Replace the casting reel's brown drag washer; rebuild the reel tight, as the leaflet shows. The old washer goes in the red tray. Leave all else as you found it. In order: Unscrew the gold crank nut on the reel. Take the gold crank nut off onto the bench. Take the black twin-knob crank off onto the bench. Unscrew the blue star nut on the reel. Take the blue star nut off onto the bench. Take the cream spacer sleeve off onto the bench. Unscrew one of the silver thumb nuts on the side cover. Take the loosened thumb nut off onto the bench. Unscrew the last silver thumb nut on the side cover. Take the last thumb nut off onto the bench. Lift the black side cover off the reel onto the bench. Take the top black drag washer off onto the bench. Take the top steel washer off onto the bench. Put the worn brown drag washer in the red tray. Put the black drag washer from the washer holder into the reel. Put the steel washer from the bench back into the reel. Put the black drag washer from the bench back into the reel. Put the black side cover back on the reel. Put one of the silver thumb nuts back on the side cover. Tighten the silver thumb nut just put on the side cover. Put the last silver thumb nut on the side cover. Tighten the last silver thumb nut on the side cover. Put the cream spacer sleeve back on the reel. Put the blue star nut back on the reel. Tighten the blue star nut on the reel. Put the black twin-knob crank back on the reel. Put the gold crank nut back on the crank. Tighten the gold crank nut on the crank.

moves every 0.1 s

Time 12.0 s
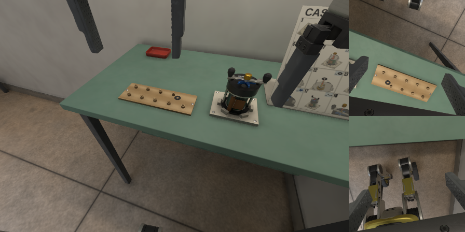C545 R551530285500600500599500485110e613488250 L486519302500600500401500515110e417476286 E509546

hold
B502500496
B506500485
B512500471
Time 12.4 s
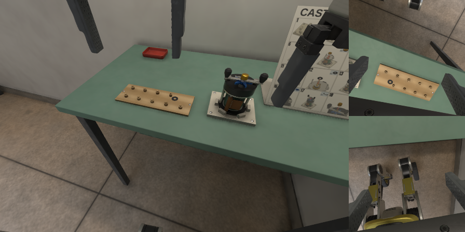C545 R551530285500600500599500485110e613488251 L486519302500600500401500515110e416476284 E509546

B519499457
R501500500 L501500501 B524499445
B527498436
L501500500 B529498431
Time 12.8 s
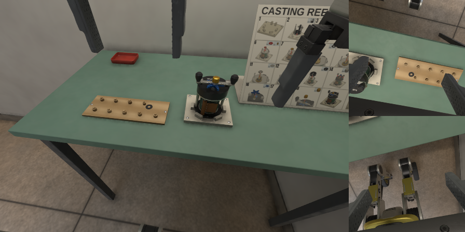C545 R552530285500600500599500485110e612488251 L486519302500600500401500515110e415476282 E509546

B531498429
B531498429
B529498432
B525499439
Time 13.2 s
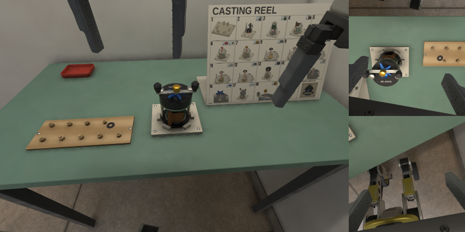C545 R551530285500600500599500485110e612488251 L486519302500600500401500515110e415476282 E509546

B521499449
B516499462
B511499475
B504500489
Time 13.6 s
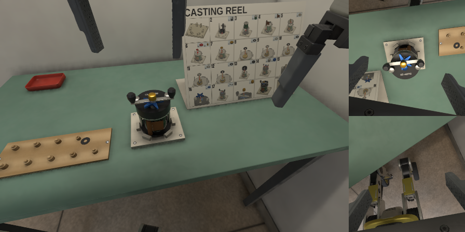C545 R551530285500600500599500485110e613488250 L486519302500600500401500515110e417476285 E509546

R499500500 L498500499
hold
L500500500
hold
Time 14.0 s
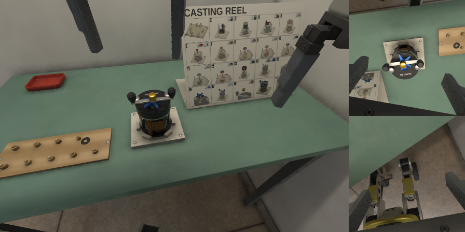C545 R551530285500600500599500485110e613488250 L486519302500600500401500515110e417476286 E509546

hold
hold
E506500
E524498
E545497
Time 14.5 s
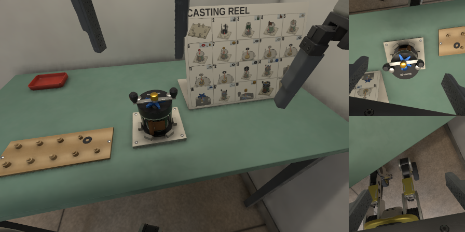C545 R553530283500600500598500482110e614488247 L488519302500600500402500518110e419476288 E511546

E553496
E541497
hold
hold
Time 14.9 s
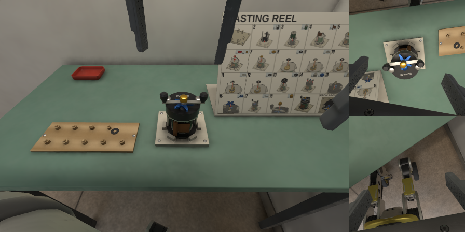C544 R562531272500600500593500464110e616489225 L502519303500600500407500536110e431477302 E521545

hold
hold
hold
hold
R510500501 L501500503500512500500
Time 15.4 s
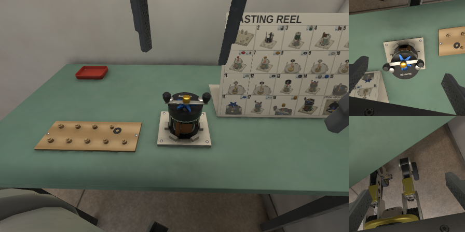C544 R563531272500600500593500463110e616489224 L503519303500600500408500539110e432477303 E522545

R522500502 L502500507500526500460
R536500504 L504502508500538500460
R545500506 L503505507500547500460e505513512
R551500506 L503507507500551500460e505513512
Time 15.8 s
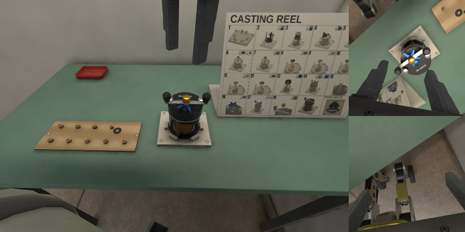C544 R580531274500600500593500463110e620495218 L504521306500600500448500585040e434482308 E522545

R553500506 L502507507500552500471e505515512
R554501506 L502507507500553500500e505516512
R553501506 L502507507500553500500e505516511
R550500506 L503507506500552500500e505515510
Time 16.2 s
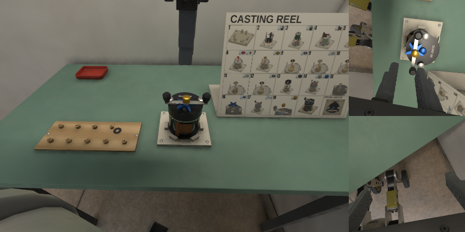C544 R603531276499600500593501463110e623502212 L505524309500600500524500597026e436488313 E522545

R545500505 L503508506501552500500e503508505
R534500504 L503508506501552500500e502506504
R522500503 L502508506500552500500e502508505
R511500502 L502508506500552500500e501505503
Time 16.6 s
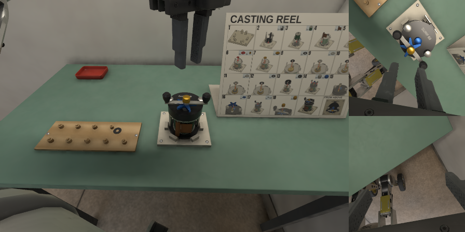C544 R616531278499600500593501463110e624504212 L507527312500600500580500559026e437492315 E522545

L502508506500552500500e500506503
L502508505500553500500e501506503
L502508505500553500500e501505503
L502508505500552500500e502508504
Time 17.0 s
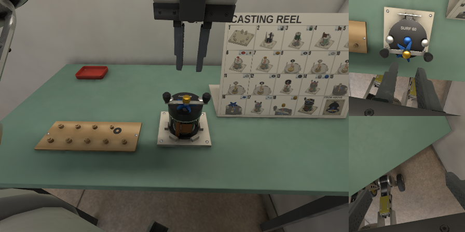C544 R616531278500600500593500463110e624504211 L508531314500600500597500475026e438495317 E522545

L501508505500552500500e501507503
L501509505500552500500e500505502
R500499500 L501509504500551500500e501507503
L501508503500544500500e500509504
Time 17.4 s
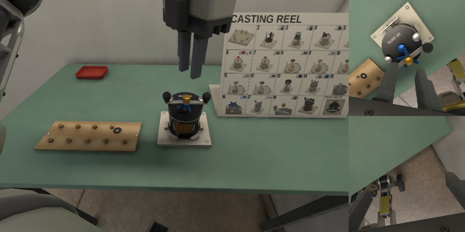C544 R617531278500600500593500463110e624504212 L508534316500600500559500419026e438498318 E522545

L501506502500533500500
L500503500500518500500
L500501500
hold
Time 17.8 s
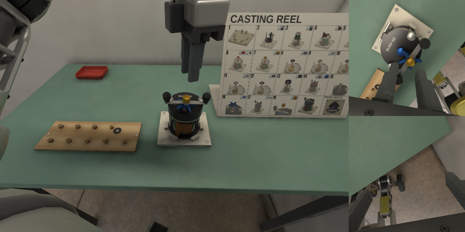C544 R616531278500600500593500463110e624504212 L508536317500600500531500405026e439500319 E522545

hold
hold
L499507496
L497514493
L497518493
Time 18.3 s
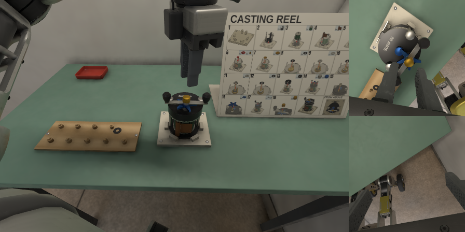C544 R617531278500600500593500463110e624504212 L508539315500600500532500405026e438501319 E522545

L498520495
L499520498
L500519499
L500515500
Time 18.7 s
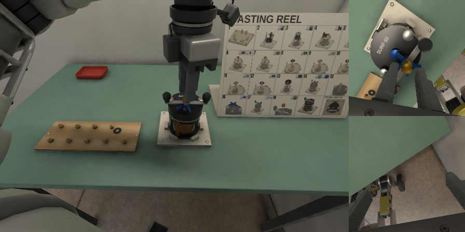C544 R617531278500600500593500463110e624504212 L507547314500600500532500405026e437506321 E522545

L500510500
hold
L500501500
hold
hold
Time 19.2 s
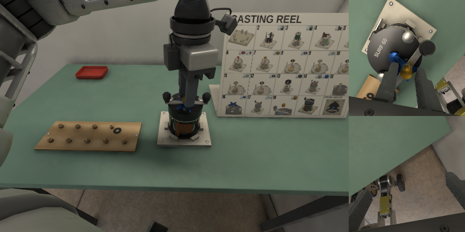C544 R617531278500600500593500463110e624504212 L507550314500600500532500405026e437507321 E522545

L500500500500501500474
hold
hold
hold
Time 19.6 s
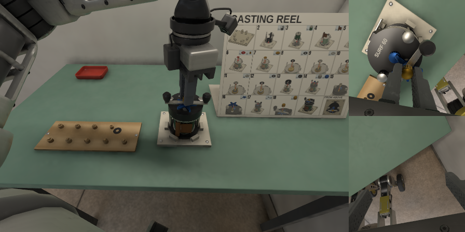C544 R617531278500600500593500463110e624504212 L507550314500600500531500405016e437507321 E522545

L500500500500487500500e499494498
L500500500500464500500
L500500500501448500500
L500500500500444500500e498491497
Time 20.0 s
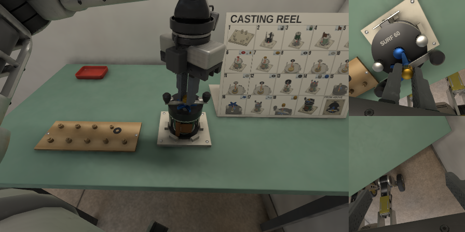C544 R617531278500600500593500463110e624504212 L507550314500600500577500436016e436505320 E522545

L500500500500443500500
L500500500500443500500e499489496
L500500500500443500500
L500500500500443500500
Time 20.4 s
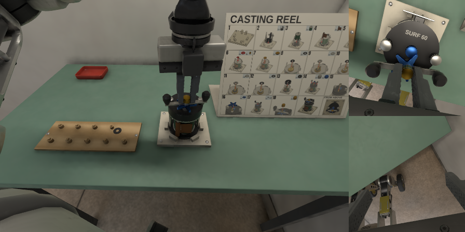C544 R616531278500600500593500463110e624504212 L507550314500600500599500517016e435501319 E522545

L500500500500443500500e499489495
L499500500500443500500
L499500500500443500500e499489495
L499500500500443500500
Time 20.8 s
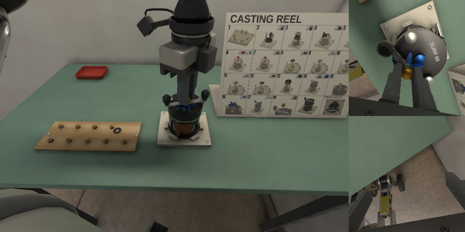C544 R616531278500600500593500463110e624504212 L507550314501600500552499586016e435496316 E522545

L500500500500443500500e501487494
L500500500499443500500
L500500500499443500500e501487493
L499500500500443500500
